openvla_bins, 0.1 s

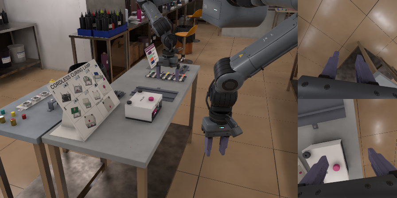R 103 -117 1375, 0 90 44, 94 15 -31, 94. L 222 174 843, 0 90 44, -99 5 -11, 40. Base. Camera 693, 0 -90 -44

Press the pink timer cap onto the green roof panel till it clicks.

done
